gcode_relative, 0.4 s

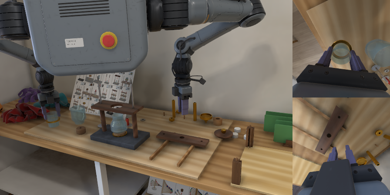R 300 -299 141, -1 1 -100, 97 25 -1, 28. L 440 355 101, 0 0 -100, 51 -86 0, 55. Base. Camera -848 -170 611, 94 3 -33, 1 -100 -7

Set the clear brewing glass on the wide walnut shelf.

T2 G91 G1 X-46.1 Y-52.7 Z50.2 A-0.3 B-0.2 C-2.9 S45.2
